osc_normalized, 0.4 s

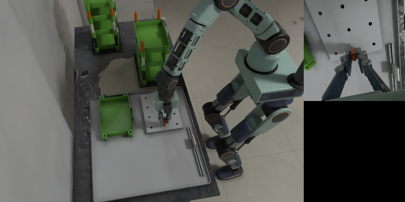R 495 126 74, 0 -1 -100, -100 -1 0, 15. Base. Camera 653 800 1128, -9 -60 -80, -99 16 -1

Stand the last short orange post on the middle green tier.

[-0.035, -0.164, 0.404, 0.000, 0.000, 0.000, 1.00, 0.000, 0.000, 0.000]
